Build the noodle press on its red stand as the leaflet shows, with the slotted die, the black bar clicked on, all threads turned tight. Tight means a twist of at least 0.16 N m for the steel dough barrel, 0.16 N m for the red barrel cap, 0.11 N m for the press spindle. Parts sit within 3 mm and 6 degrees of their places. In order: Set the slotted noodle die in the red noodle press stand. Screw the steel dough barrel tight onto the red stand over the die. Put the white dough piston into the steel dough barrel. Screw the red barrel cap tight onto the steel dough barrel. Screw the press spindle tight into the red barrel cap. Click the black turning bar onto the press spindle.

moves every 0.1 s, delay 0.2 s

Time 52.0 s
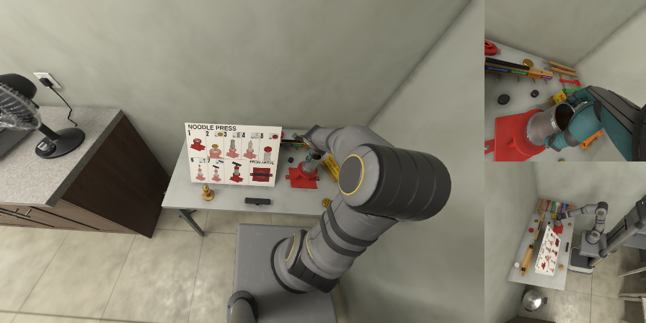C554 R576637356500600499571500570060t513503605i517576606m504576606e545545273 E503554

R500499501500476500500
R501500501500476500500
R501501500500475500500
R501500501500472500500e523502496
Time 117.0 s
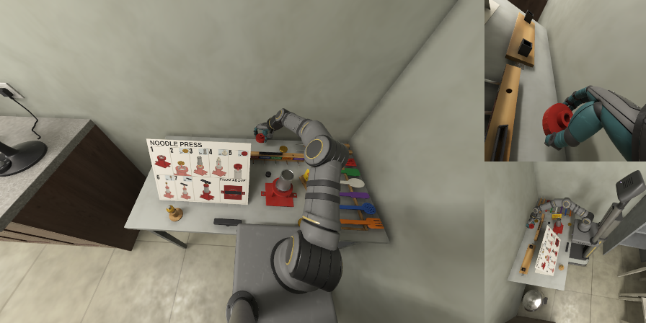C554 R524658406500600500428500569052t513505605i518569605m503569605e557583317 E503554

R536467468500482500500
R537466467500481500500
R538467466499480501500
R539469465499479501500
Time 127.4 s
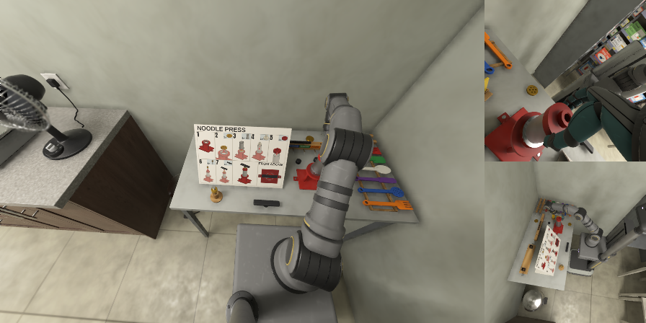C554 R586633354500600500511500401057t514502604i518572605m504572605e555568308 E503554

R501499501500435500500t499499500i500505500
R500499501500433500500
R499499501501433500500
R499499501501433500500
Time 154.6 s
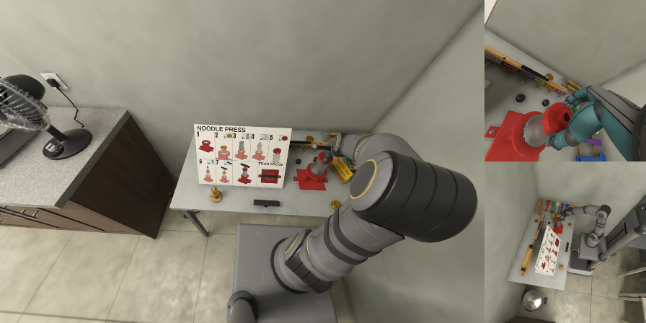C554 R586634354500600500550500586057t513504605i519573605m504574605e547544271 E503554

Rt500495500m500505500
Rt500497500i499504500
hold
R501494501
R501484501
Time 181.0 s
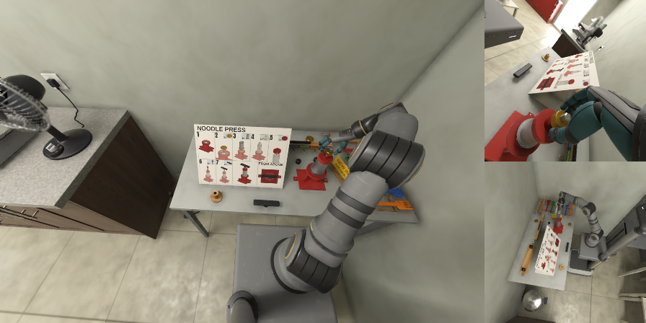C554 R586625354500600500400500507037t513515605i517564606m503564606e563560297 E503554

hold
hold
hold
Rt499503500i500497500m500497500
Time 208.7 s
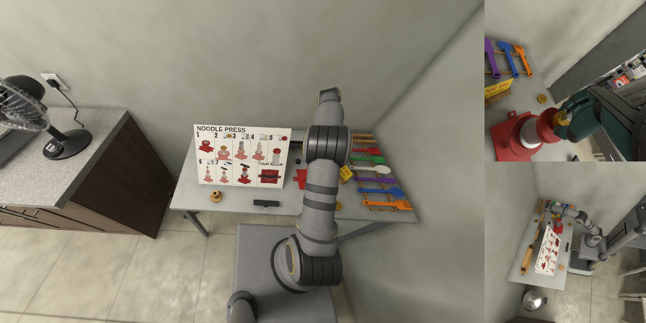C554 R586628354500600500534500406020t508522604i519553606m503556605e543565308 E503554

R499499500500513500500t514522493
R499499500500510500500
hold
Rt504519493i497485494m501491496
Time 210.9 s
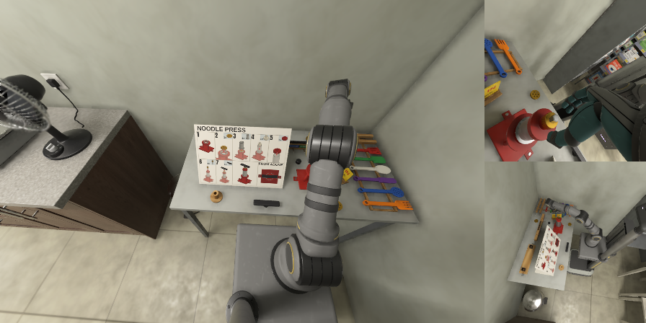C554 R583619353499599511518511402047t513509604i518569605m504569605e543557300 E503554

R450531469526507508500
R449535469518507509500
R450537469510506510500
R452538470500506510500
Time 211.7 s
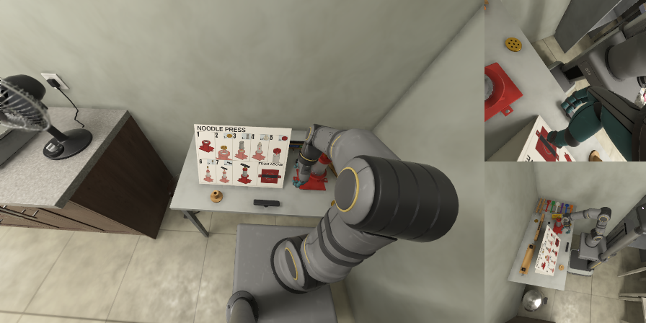C554 R548642333486588546496546411047t513509604i518569605m504569605e540544273 E503554

R466537477470498507500
R475531484475498506500
R484524490482498504500
R492514495490499502500
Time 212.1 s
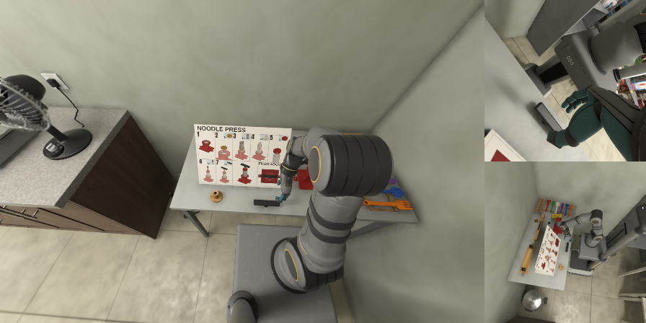C554 R533656322477597513494512401047t513509604i518569605m504569605e534552291 E503554

hold
R500501499
hold
hold
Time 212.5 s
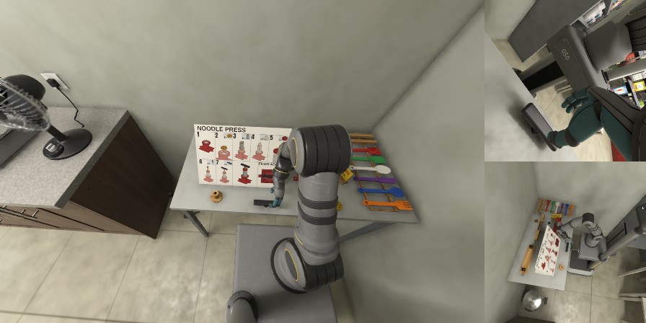C554 R530661319475597500495499400047t513509604i518569605m504569605e533555297 E503554

hold
hold
R501500501
hold
hold
R501499501
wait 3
R499508500t500505500i500495500m500495500
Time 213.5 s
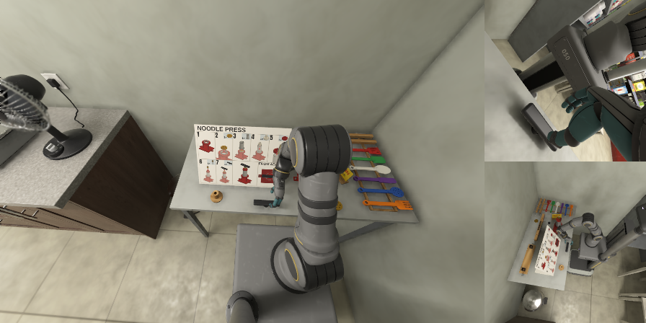C554 R530661320475597501495499400047t513509604i518569605m504569605e533555297 E503554

R496516500501501500500t501513499i500492500m500496500
R494523500t500502500i500498500m500499500
R494524500t500508499i500495499m500497499
R495522500t499498500i500501500m500499500
R496518500
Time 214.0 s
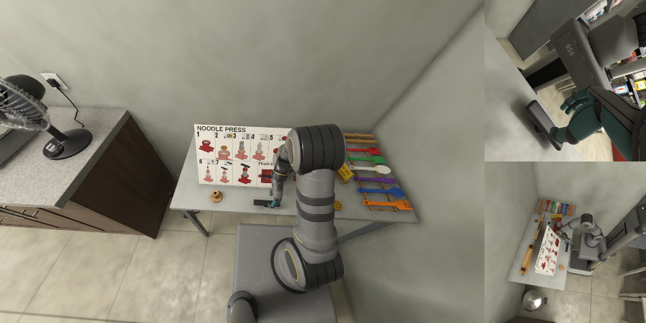C554 R529668319475597502494500400036t513516604i518564605m504566605e531559301 E503554

R496515500t500497501
R497513500t500498501
R498509501
hold
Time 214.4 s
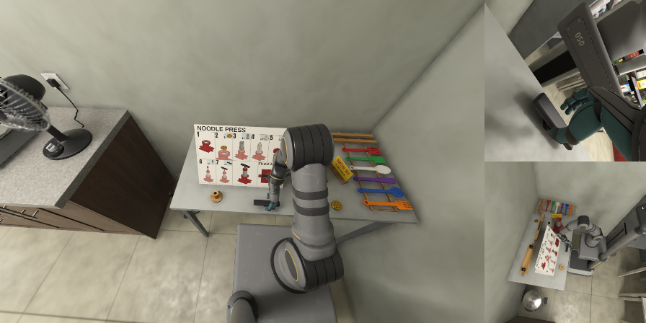C554 R527674319475597502494500400036t513515604i518564605m504564605e530562305 E503554

hold
hold
Rt500503500i500498500m500498500
Rt500506500i500496500m500495500
Ri500496500
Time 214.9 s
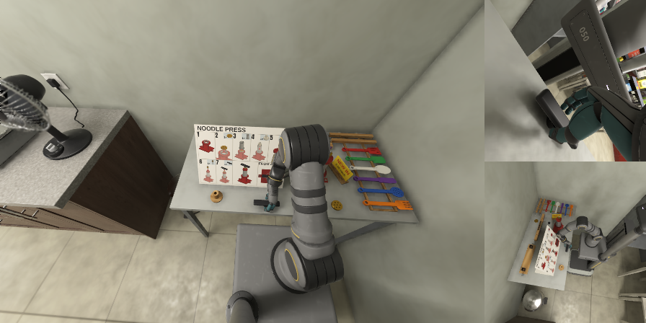C554 R526676320475597502494500400036t513515605i518564605m504564605e530563306 E503554

Rt500505500i500496500m499495500
Rt500505500i500496500m499495500
Rt500505500i500496500m500495500
Rt500500499i500496500m501500500
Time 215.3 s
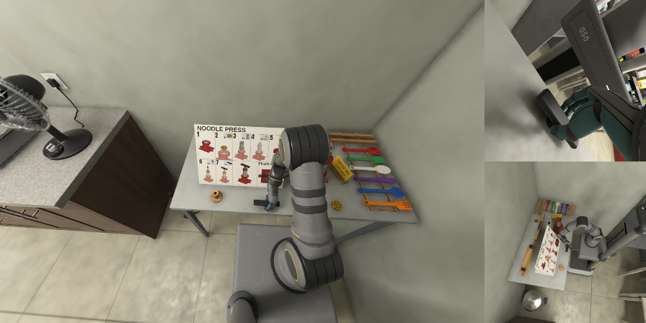C554 R526676320475597502494500400025t513521605i518559605m503558605e530563306 E503554

Rt500502499i499500500m500499500
R501500500t500507498i500498499m500498499
Rt501513497i500495499m500496499
R501498500t501515496i500492498m500495498
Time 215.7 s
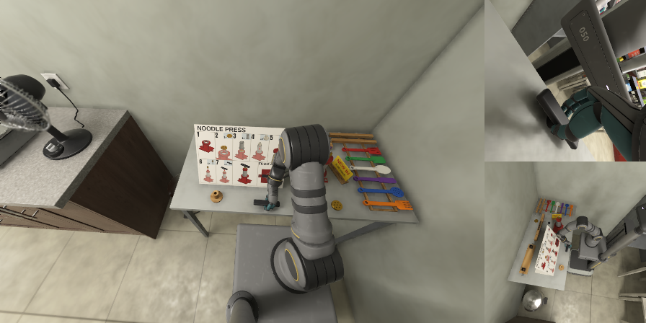C554 R526676320475597502494500400023t513522604i517558605m503557605e530563306 E503554

R501487500
R501476500t501513497
R500470500
R500472500
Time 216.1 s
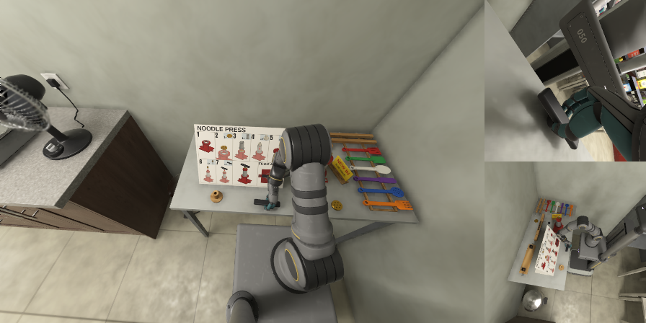C554 R527672320475597502494500400021t513523604i518557605m503557605e531560303 E503554

R500481500
R501491500
hold
hold
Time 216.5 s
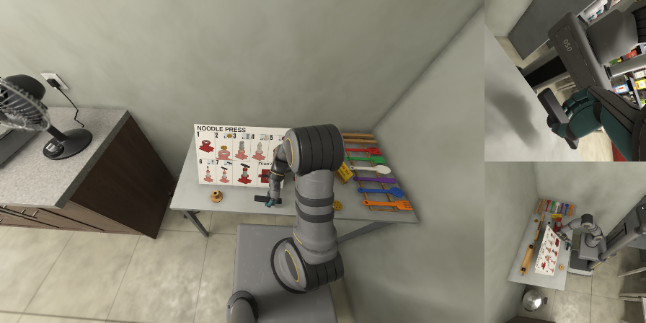C554 R527665320475597502494501400021t513523604i518557605m503557605e531556298 E503554

R507491504500491501500
R515482507500480501500
R523472512500467500500
R528467515500458500500
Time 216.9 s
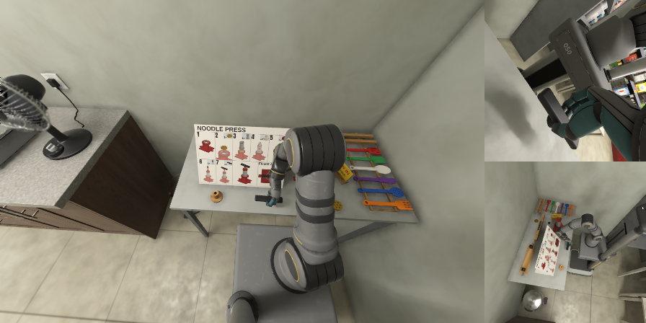C554 R529662321474597499505500400021t513523604i518557605m503557605e531556297 E503554

R531464517500453500500
R532463517500452500500
R532463518500451500500
R532463518500451500500
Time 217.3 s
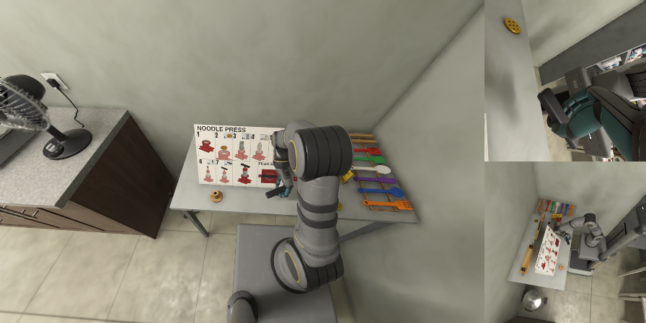C554 R540649326478597486558501418021t513523604i518557605m503557605e531553292 E503554

R532464518500451499500
R531464518500451499500
R530465518500451500500t500512496
R530466518500450500500
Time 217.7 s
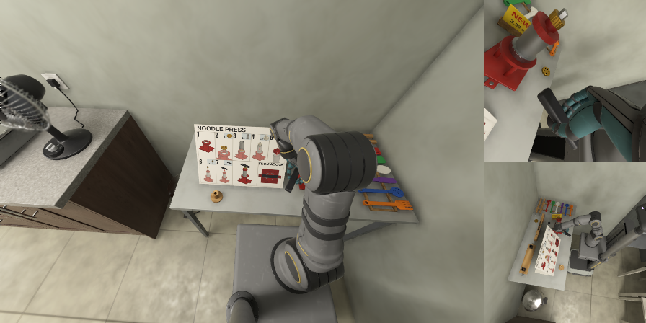C554 R552635332491597476595501467021t513523604i518557605m503557605e534548283 E503554

R531467518501450500500
R531468518501451500500
R530469518501451500500
R530471518500452499500
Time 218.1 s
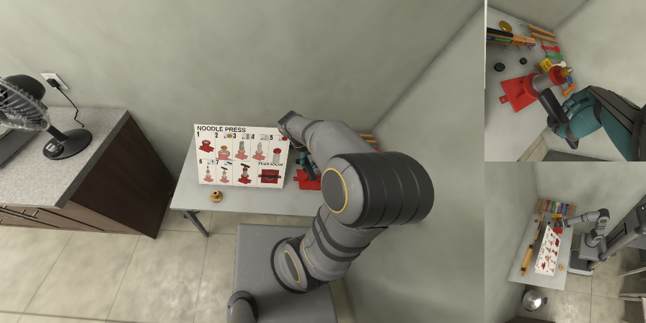C554 R563623339506597476595502530021t513523604i518557605m503557605e539544269 E503554

R529473518500452499500
R529476518500453499500
R527480517501456500500
R525485516501459500500
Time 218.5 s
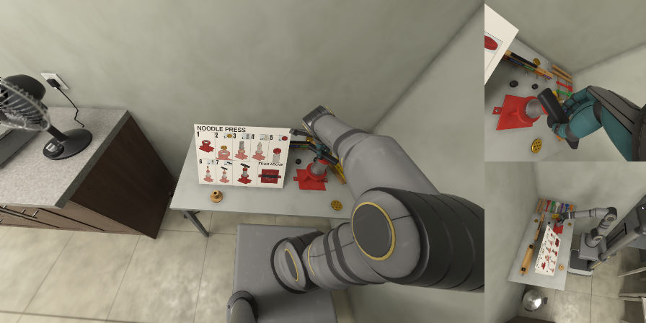C554 R574613346519597484560501580021t513523604i518557605m503557605e543543257 E503554

R523491514501464500500
R520498513500468499500
R516508510500475499500
R511515507500483499500
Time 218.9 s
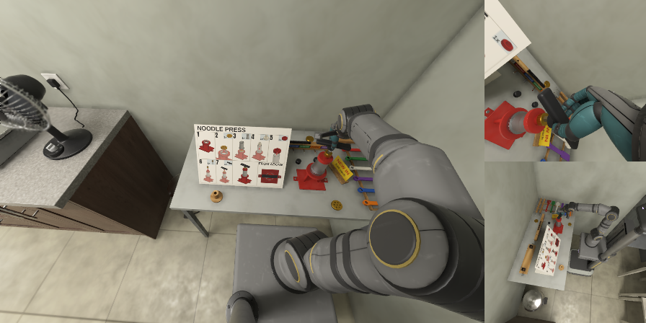C554 R583609352524597495516501599021t513523604i518557605m503557605e547543256 E503554

R506513504500491499500
hold
hold
hold
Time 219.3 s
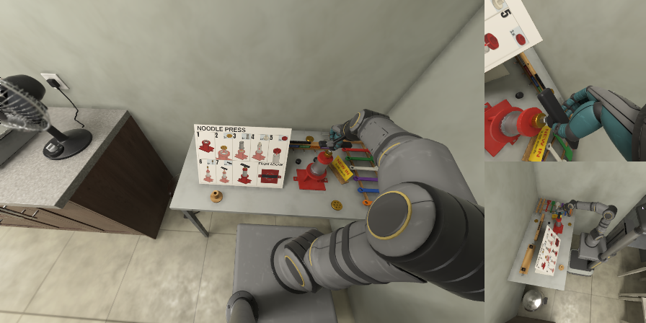C554 R586613354525597499501501600021t513523604i518557605m503557605e547543260 E503554

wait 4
R499500501
hold
hold
hold
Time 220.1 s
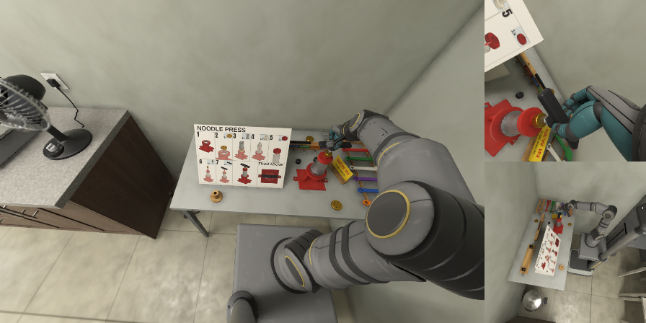C554 R585613354525597499501501600021t513523604i518557605m503557605e547543260 E503554

R501504500502501500500t500516496i499489497m501493498
R500507500504502500500t502529488i499480493m501488496
R500509500t505540478i499473487m501484493
R500508501t506540477i500473487m500484493
R500509501t506541477i499473487m500483493
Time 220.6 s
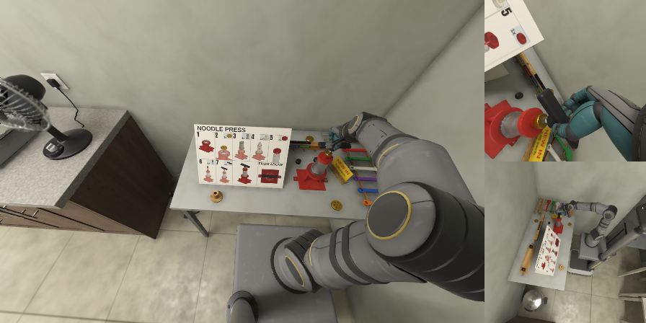C554 R585615354525597502502498600020t512524604i517556605m504557605e547543259 E503554

R500508501t507541477
hold
hold
hold
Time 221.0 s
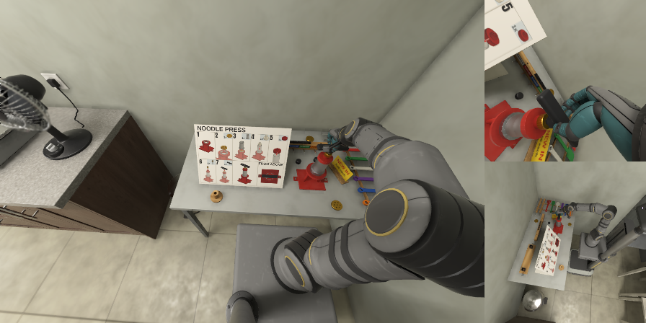C554 R585618354525597502502497600019t511524604i518555605m504557605e547543260 E503554

R501503500500503500500
R500505501500505500500
R500507501500506500500
R501508501t508541476m500483492
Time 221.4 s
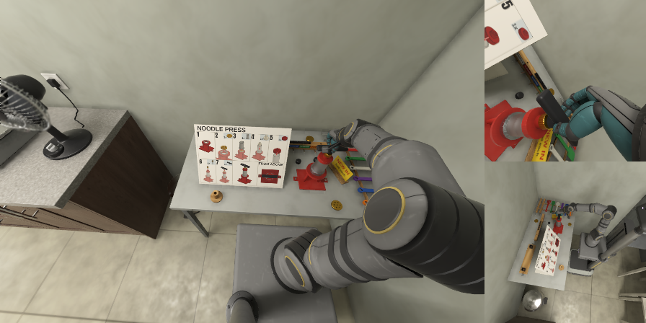C554 R585619354526597502505497600019t511524604i519555605m504557605e546543261 E503554

R501508500500502500500
R502511500
R502514500
R502516500499500500500
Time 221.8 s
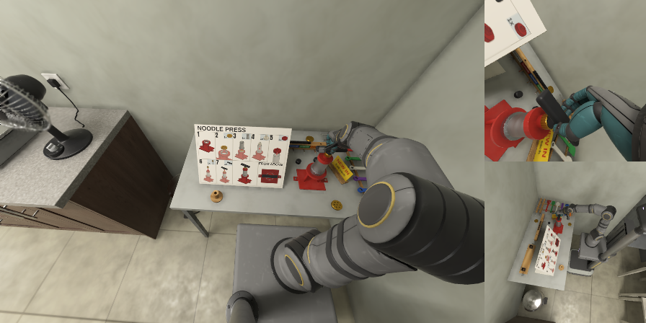C554 R586621355526597501509496600019t511524604i519555604m505557605e546543263 E503554

R502516500t508542476i498475489m499484494
hold
hold
hold
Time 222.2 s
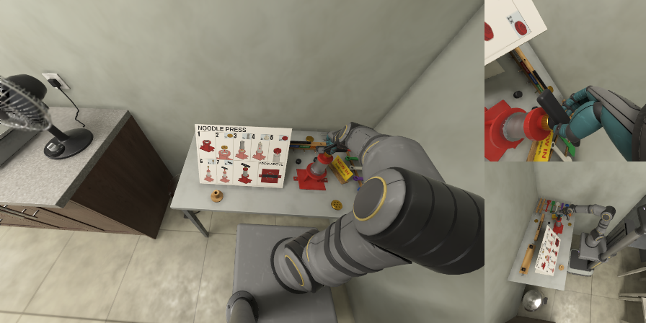C554 R586621356526596502509496599019t509523604i518554604m503555604e546543265 E503554

hold
R502509499
R502505498
R501501499
R501498499
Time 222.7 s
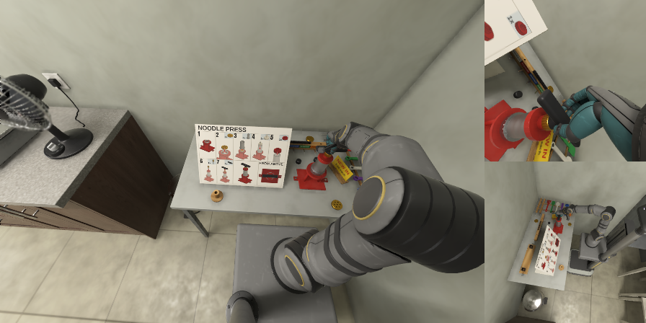C554 R586621356526596501509496600019t509523604i518554604m503555604e546543264 E503554

R501498499
hold
hold
Ri499474488m501484493
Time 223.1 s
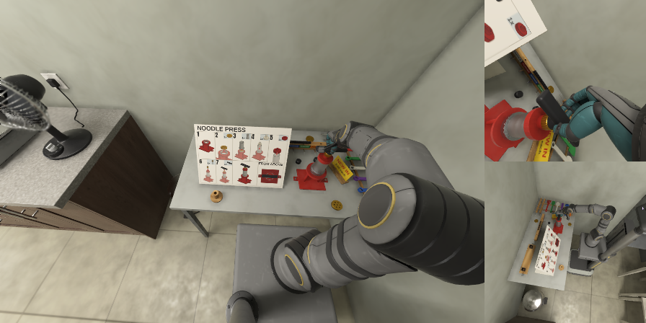C554 R585620354526597501509497600019t510523604i518555604m503556605e546543262 E503554

hold
R501499500500501500500
R501499500500504500500
R501499500500507500500
R501500500499509500500
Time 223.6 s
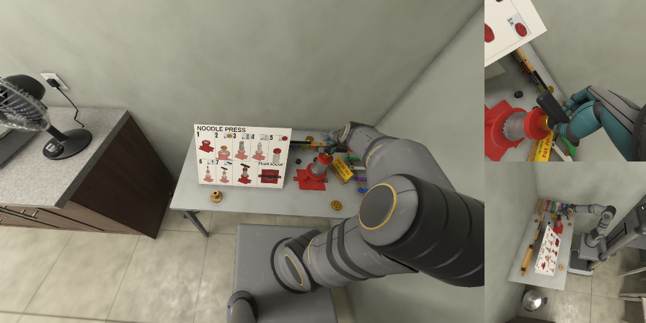C554 R585621354526597501510497599019t510524604i517555604m504556605e545543262 E503554

R502500500499509500500
R502499500500507500500
hold
hold
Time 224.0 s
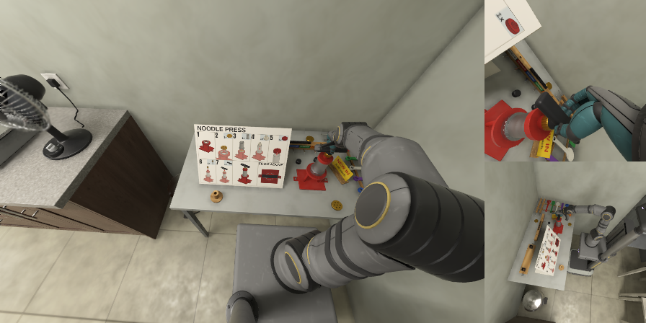C554 R585621354526597498520497598019t508523604i517554604m504557605e545543262 E503554

hold
Rt511540478i499477490m500484494
Rt510534484i500482493m500487495
Rt509528489i499487495m500489496
Rt508520493i497492497m499492497
